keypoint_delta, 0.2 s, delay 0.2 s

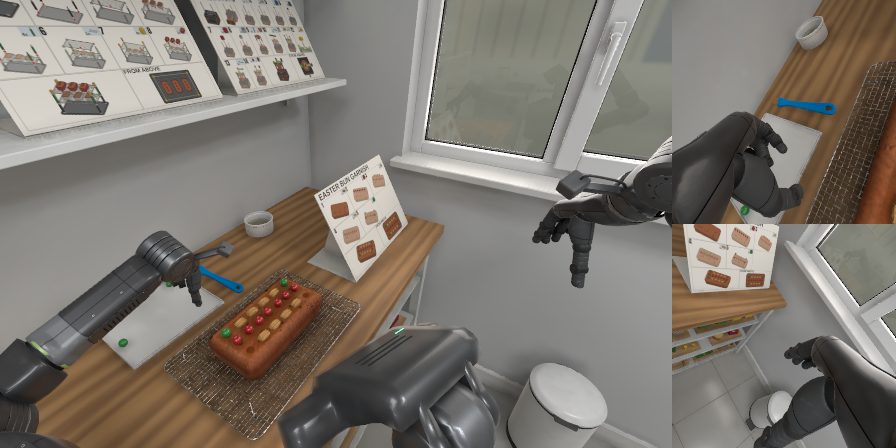R 372 329 435, 0 100 0, 5 0 100, 96, tips 15 -12 123, 21 106 124, 4 106 125, -13 107 122, -28 104 102. L -330 537 571, -1 100 4, 36 4 -93, 27, tips 15 -18 124, 15 -76 125, 6 -44 74, -10 -40 65, -21 -39 58. Base. Camera 679, 0 52 86, 100 0 0

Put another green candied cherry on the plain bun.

R500500500t500500500 L427506569494501514493497504t500500500i500501500m500500500r500500501l500500501 B500500500
